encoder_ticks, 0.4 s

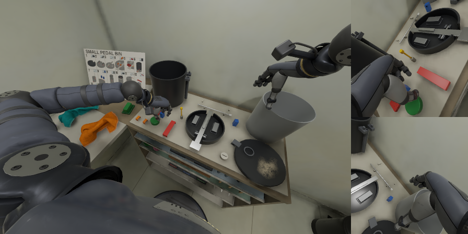R joints 107 43 -86 110 78 -77 52, 536 -114 282, 0 0 -100, 96 30 0, 96, tips 15 -12 123, 21 106 124, 4 106 125, -13 107 122, -28 104 102. L joints 59 77 -69 129 66 -52 22, 442 244 83, -1 0 -100, -83 55 0, 24, tips 15 -19 124, 15 -72 125, 6 -44 74, -10 -40 66, -21 -39 60. Torso joints 679. Base. Camera 120 31 545, 58 26 -77, 41 -91 0
3264,2540,1072,3300,2939,1173,2644,96,15,-12,123,21,106,124,4,106,125,-13,107,122,-28,104,102,2716,2922,1268,3511,2801,1455,2300,24,15,-19,124,15,-72,125,6,-44,74,-10,-40,66,-21,-39,60,679,0,0,2048

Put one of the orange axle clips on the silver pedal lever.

3264,2540,1072,3300,2938,1173,2644,96,15,-12,123,21,106,124,4,106,125,-13,107,122,-28,104,102,2674,3037,1273,3555,2704,1469,2492,25,14,-19,124,15,-74,125,6,-44,74,-10,-40,65,-21,-39,60,679,0,0,2048
